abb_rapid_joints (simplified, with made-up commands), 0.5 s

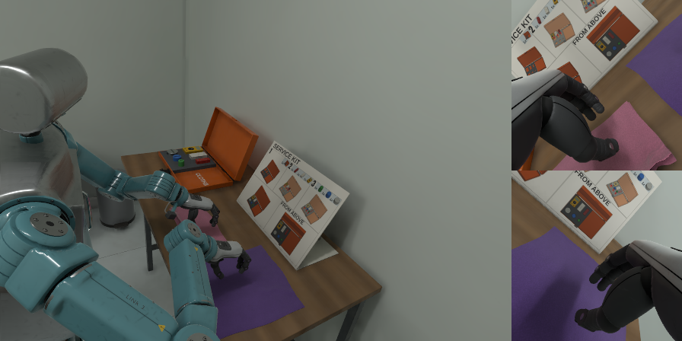R joints 62 48 -75 131 16 -86 80, 480 -168 73, 19 0 -98, 98 -4 19, 41, tips 15 19 124, 21 75 125, 4 74 126. L joints 43 16 -56 119 -2 -97 55, 489 47 72, 18 0 -98, -98 4 -18, 40, tips 15 -19 124, 21 -74 125, 4 -74 125. Torso joints 265. Base. Camera 165 -702 730, 49 74 -47, 86 -50 12
T_ROB_R: MoveAbsJ [61.7,48.1,-75.0,130.9,15.5,-86.2,80.2], v10, fine, tool0;
T_ROB_R: g_MoveTo 40.6;
T_ROB_R: Set_thumb [15.2,19.0,124.2];
T_ROB_R: Set_index [21.3,74.8,125.3];
T_ROB_R: Set_middle [3.9,74.5,125.8];
T_ROB_L: MoveAbsJ [43.1,15.9,-55.7,118.7,-1.8,-96.9,55.0], v10, fine, tool0;
T_ROB_L: g_MoveTo 40.3;
T_ROB_L: Set_thumb [15.3,-18.9,124.2];
T_ROB_L: Set_index [21.3,-74.4,125.5];
T_ROB_L: Set_middle [3.9,-74.1,125.0];
Set_torso [265.1];
Set_base [0.0,0.0,0.0];

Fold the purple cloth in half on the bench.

T_ROB_R: MoveAbsJ [64.6,62.8,-68.3,122.4,37.8,-71.9,66.1], v300, fine, tool0;
T_ROB_R: g_MoveTo 40.4;
T_ROB_R: Set_thumb [15.1,19.3,124.1];
T_ROB_R: Set_index [21.2,74.3,126.0];
T_ROB_R: Set_middle [3.9,74.6,125.7];
T_ROB_L: MoveAbsJ [53.8,-2.5,-56.7,94.1,5.2,-97.7,54.8], v300, fine, tool0;
T_ROB_L: g_MoveTo 40.5;
T_ROB_L: Set_thumb [15.2,-18.8,124.1];
T_ROB_L: Set_index [21.2,-74.7,125.2];
T_ROB_L: Set_middle [3.9,-74.2,125.0];
Set_torso [264.1];
Set_base [0.0,0.1,0.0];
